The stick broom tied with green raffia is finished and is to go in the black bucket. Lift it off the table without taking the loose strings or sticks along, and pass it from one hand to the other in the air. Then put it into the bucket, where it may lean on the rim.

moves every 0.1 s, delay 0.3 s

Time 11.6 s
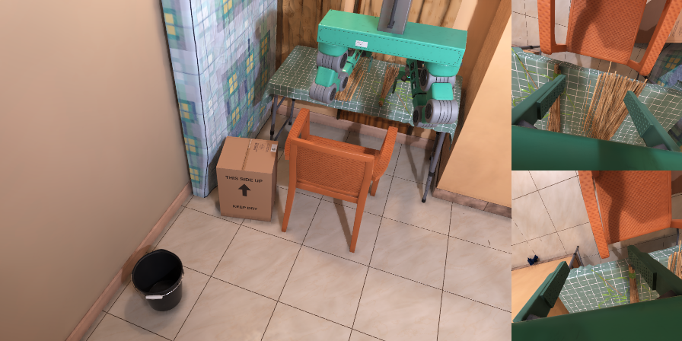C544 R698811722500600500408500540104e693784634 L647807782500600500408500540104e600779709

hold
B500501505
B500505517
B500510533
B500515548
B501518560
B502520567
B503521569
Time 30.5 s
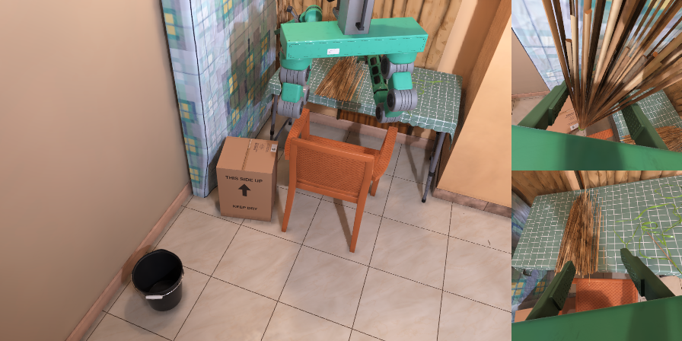C544 R648799788510571570599500486079e653797660 L521742770440556557569500572080e543784682

B485565537
B484568538
L499500499500499500500 B483569539
B483571541
B483571541
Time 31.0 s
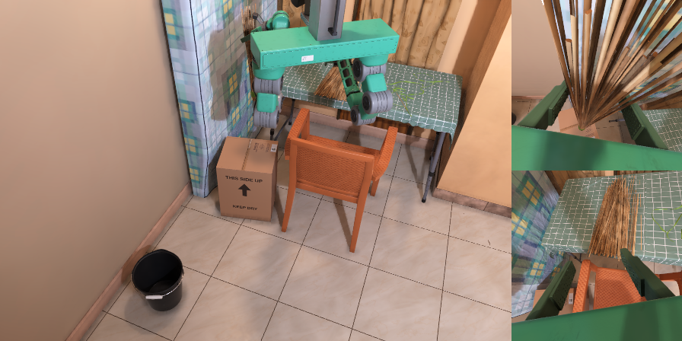C544 R603799783502571570600500498079e626797657 L479742749433556550560500580080e515784666

B483570540
B483570539
B483569539
B484568539
B485566538
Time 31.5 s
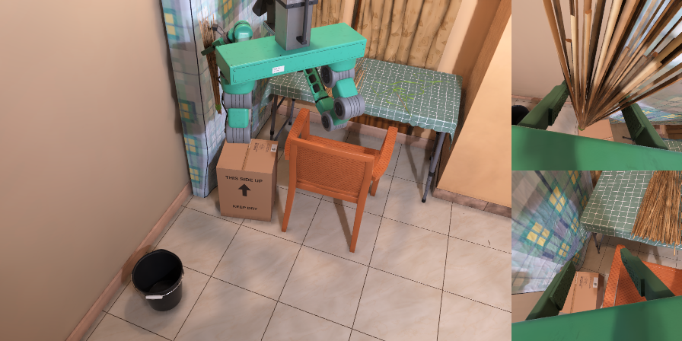C544 R548799768491571570599500513079e590797647 L431742716426556539546500589080e479784640

B486563536
B486560534
B486557532
B488553530
B489548527
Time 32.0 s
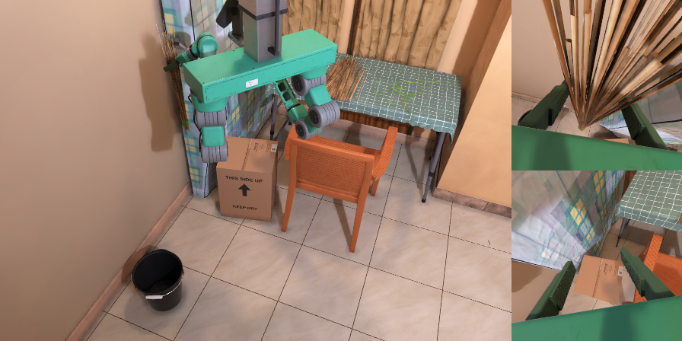C544 R495799744480571568596500528079e552797630 L387742675421556527532500595080e444784603

L500499501 B490543524
B492538522
B493533519
B494527515
B496521511
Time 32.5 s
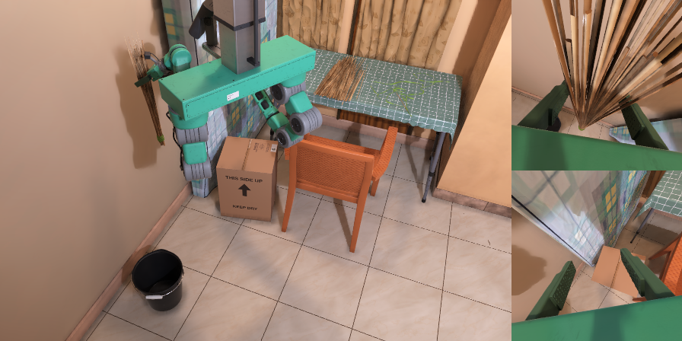C544 R463799724474571565593500537079e531797617 L363742645419556519522500597080e426784580

B497514508
B498508505
hold
hold
hold
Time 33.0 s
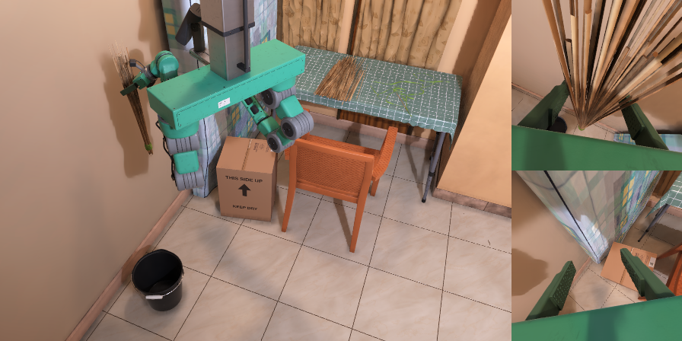C544 R451799716471571564591500541079e524797611 L353742632418556516519500598080e420784570

hold
hold
hold
R500503500 L500502500
R500508500e500508500 L500508500e500508500
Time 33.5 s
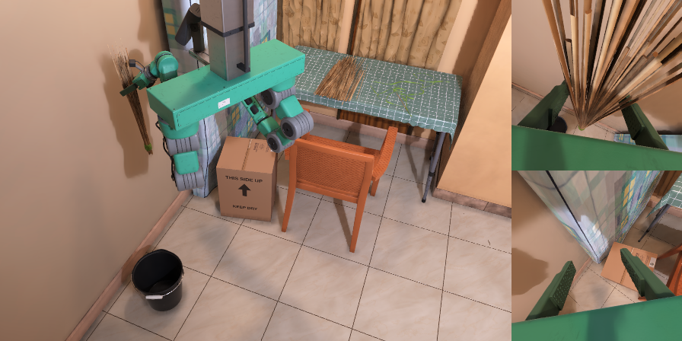C544 R451799716471571564591500541079e523797611 L354742632418556515518500598080e420784569

R500515500e500516500 L500515500e500516501
R500522500e500521500 L500522500e500521500
R500526500e501522498 L500526500e501524498
R500527500e501524499 L500527500e501525498
R500526500e500525500 L500524500e500524500
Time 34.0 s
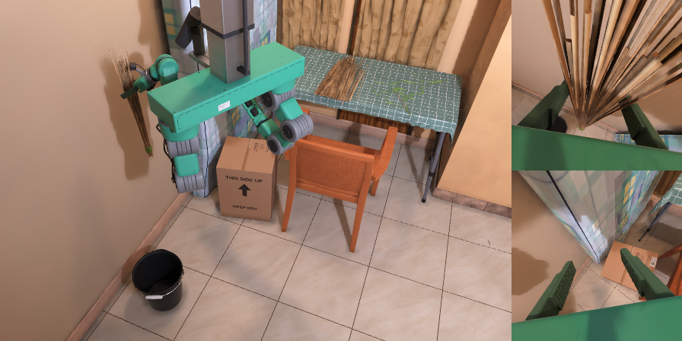C544 R451804716471571564591500541079e524802610 L353747632418556515518500598080e420789569

R500522500e500524500 L500521500e500523501
R500523500e500523500 L500523500e500523500
R500523500e500523500 L500523500e500523500
R500524500e500523500 L500523500e500523500
R499523500e500523500 L500522500e500523501
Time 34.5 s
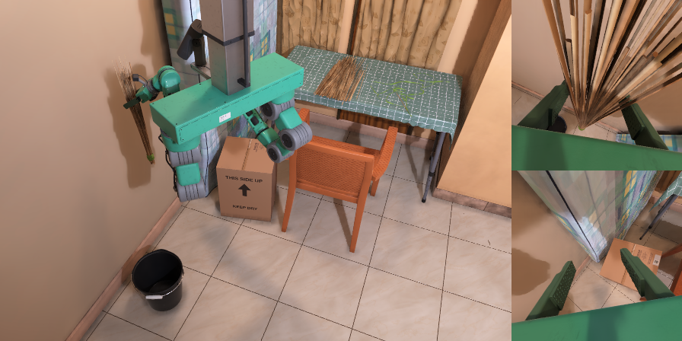C544 R451817715471571564591500541079e524814610 L353761632418556515518500598080e420802569

R499522500e500523501 L500522500e500522501
R500522500e500523500 L500521500e500522500
R500521500e500522500 L500521500e500521500
R500518500e499521501 L500518500e500519502
R500512500e498517502 L500511500e499514503
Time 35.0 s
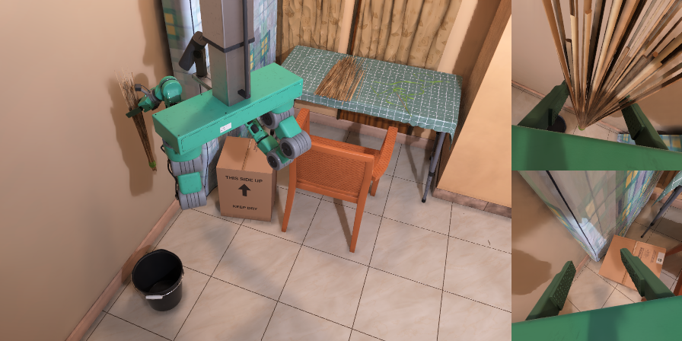C544 R451828715471571564591500541079e524824610 L353771632418556515518500598080e420811569

hold
hold
R500500500
hold
L500501500
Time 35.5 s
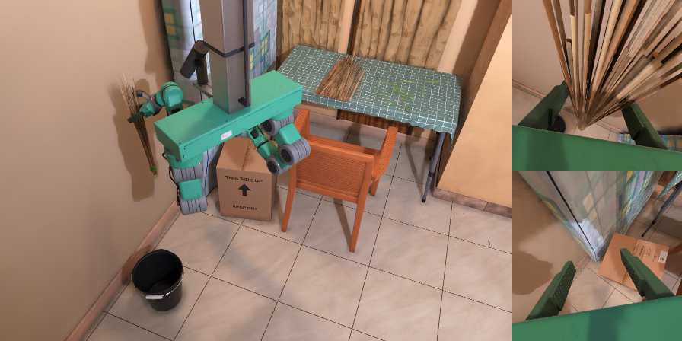C544 R451834716471571564591500541079e523833611 L353777632418556515518500598080e419819570

hold
L500507496
L501515490
L501529482500498500500
L502541475500495500500
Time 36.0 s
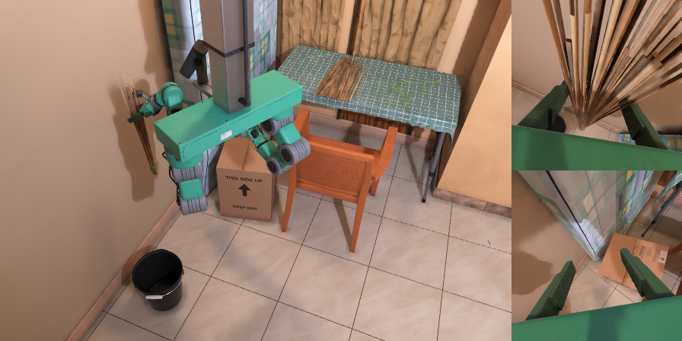C544 R451834716471571564591500541079e523833610 L353778632418556515519500598080e420820569

L502549470499493500500
L502551468499491499500
L501551468499490499500
L501551468499489500500
L502550468499490500500
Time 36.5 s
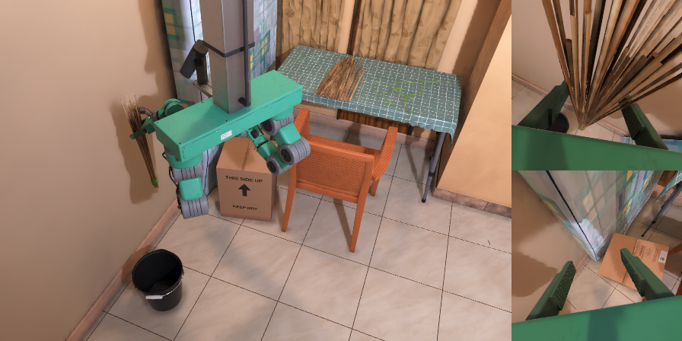C544 R451834715471571564591500541079e523833611 L354796621417555510512500599080e423830556

L503550468499490500500
L502550468499490499500
L502550468499490499500
L502550468500490500500
L503550468500490500500
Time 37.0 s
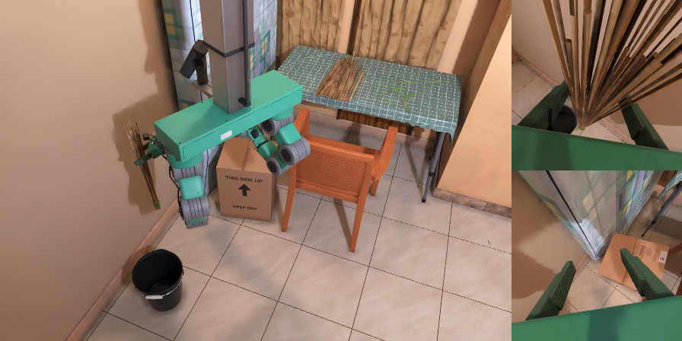C544 R451834715471571564591500541079e523833611 L355822604417555496495500600080e429839534

L503551468499490500500
L503550469499490499500
L503551469499490499500
L504551471499490500500
L504553474499491500500
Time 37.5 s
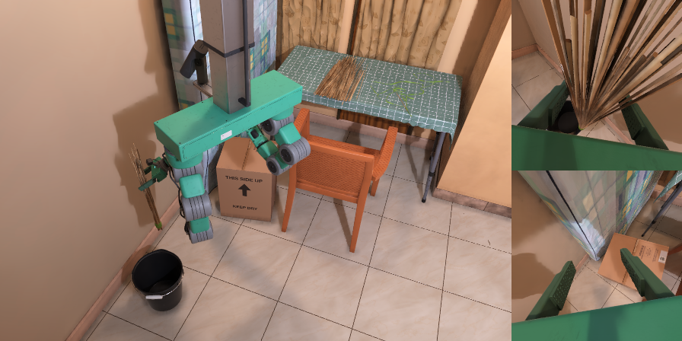C544 R451834715471571564591500541079e523833610 L356848588419555481477499597080e436840515

L504554477500491499500
L504554480500490499500
L504555484499490499500
L504557487499490499500
L505557490500491500500
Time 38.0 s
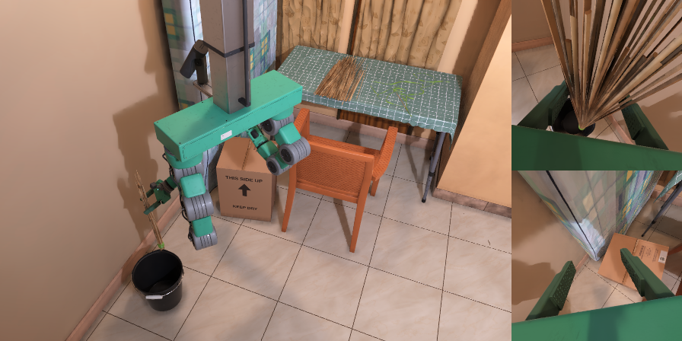C544 R451834715471571564591500541079e523833610 L358875574423556468461499592080e440839507

L505556494500491500500
L505557496500491499500
L505557499500490499500
L505557500500490499500
L505558501500491499500
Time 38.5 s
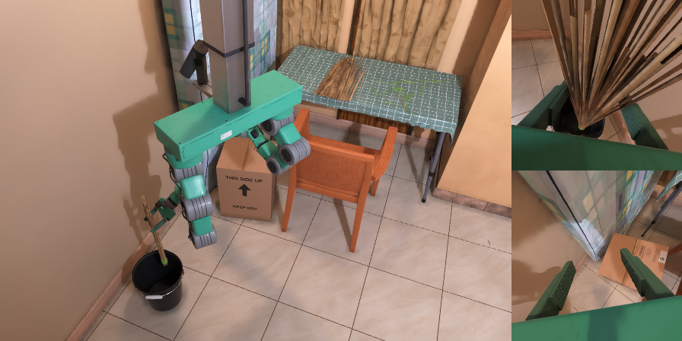C544 R451834715471571564591500541079e523833610 L360907568431555453444500583080e438845514

L505557501500492499500
L505557501500494499500
L504557501501496498500
L503555502501498498500
L503553502
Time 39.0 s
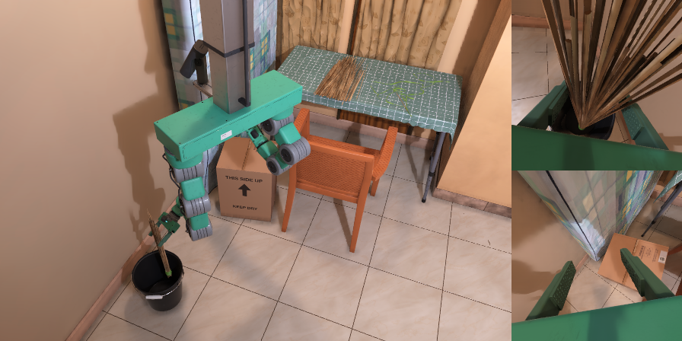C544 R451834715471571564591500541079e523833610 L362934569438554443432500574080e433851527

L499542499501500498500
L494529493503500496500
L485517484505500494500
L478509476507500493500
L472511467509500491500
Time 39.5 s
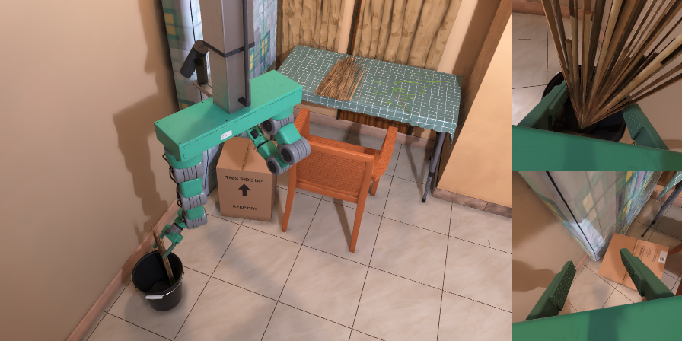C544 R451834716471571564591500541079e523833610 L362959569441556442430500572080e425854546

L469514463511500490500
L468517462511500489500
L467520463511501488500
L467523464511501488500
L467524466511501488500
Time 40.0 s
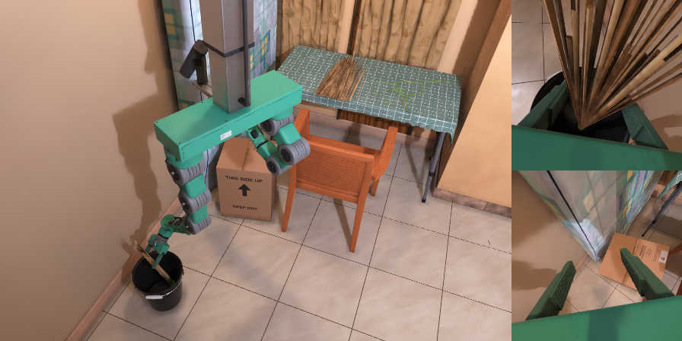C544 R450834715471571564591500541079e523833610 L348965555451573452430500571080e429854540

L468523469511500490500
L472521473510500491500
L481516481507500494500
L489510488504500496500
L496505495502500498500
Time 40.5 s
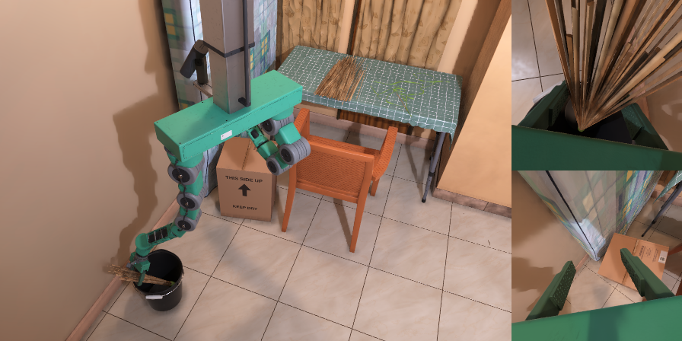C544 R451834715471571564591500541079e523833610 L330979537469590470430500572079e414853544

hold
hold
L500500500500500500524
hold
hold
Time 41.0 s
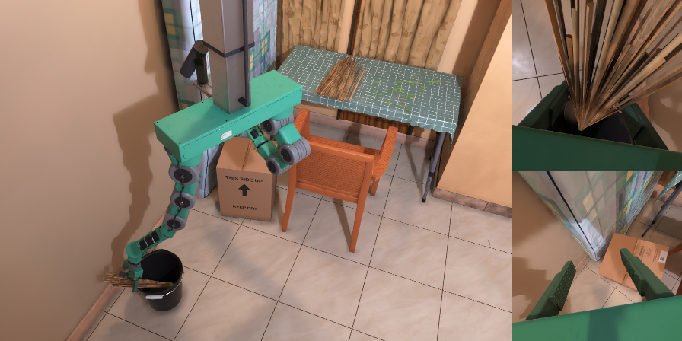C544 R451834715471571564591500541079e523833610 L327982534472592474430500572079e406851544

hold
hold
hold
hold
hold
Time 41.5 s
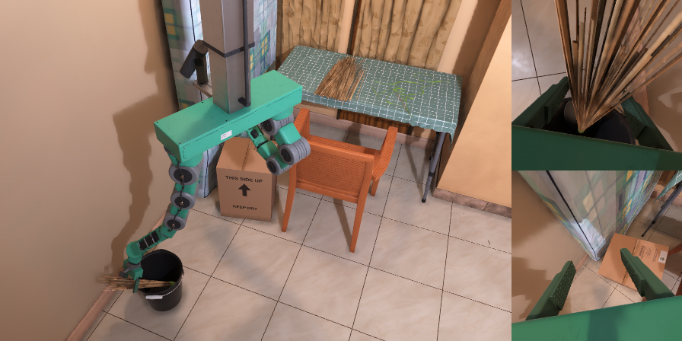C544 R451834715471571564591500541079e523833610 L327982534472592474430500572092e406851544

hold
L502494502
L505484504
L510470509
L514458512
L516451515
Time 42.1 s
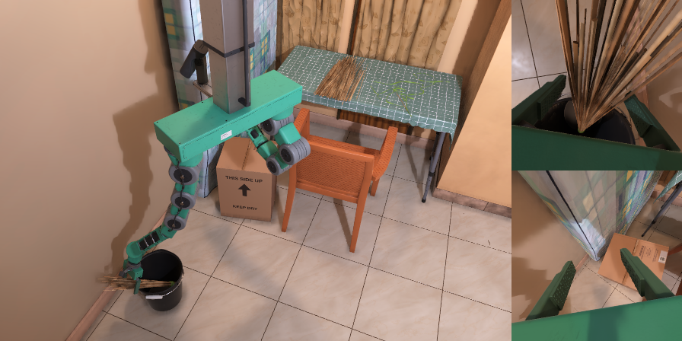C544 R450834715471571564591500541079e523833610 L327981534472592474430500572103e407852544

L515448515
L512456513
L508467509
L505481505
L502492502
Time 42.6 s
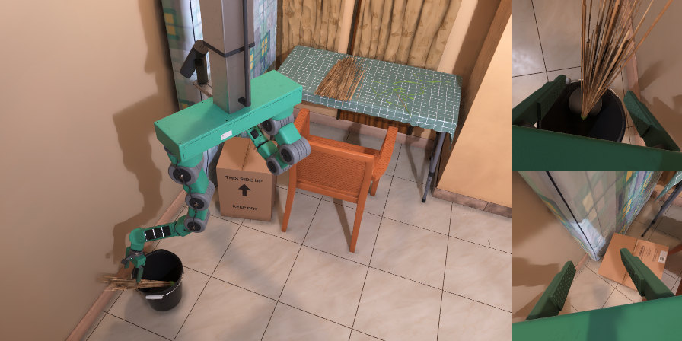C544 R451834715471571564591500541079e523833611 L334960540472592474430500572103e431852541

hold
hold
hold
hold
hold
